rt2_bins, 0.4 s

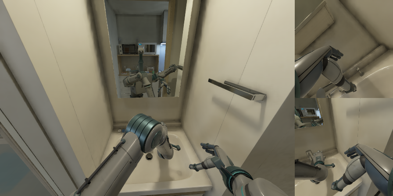R 462 -22 271, 29 64 -72, 95 -29 12, 93, tips 15 -10 122, 21 103 119, 4 105 123, -13 105 119, -28 101 98. L 709 204 98, 67 33 -67, -60 -29 -74, 93, tips 15 10 122, 21 -104 119, 4 -105 123, -12 -104 120, -28 -101 99. Camera 132 43 650, 81 42 -42, 46 -89 0

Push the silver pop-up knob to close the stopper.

0 128 128 128 128 128 128 0 128 128 128 128 128 128 128 128 128 128 128 128 128 128 128 89 113 153 131 122 111 0 128 128 128 128 128 128 128 128 128 128 128 128 128 128 128
